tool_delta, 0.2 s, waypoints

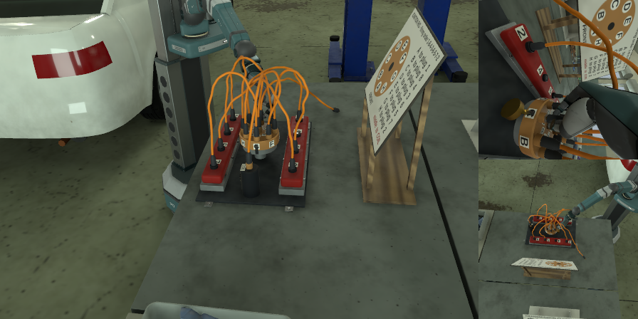R 27 670 1300, -30 76 -58, 88 -2 -48, 2, tips 14 35 124, 16 59 125, 7 45 63. Base. Camera 1660, -4 55 84, 100 7 0

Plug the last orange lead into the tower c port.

R506498508501501500498t505526489i506473487m500500500
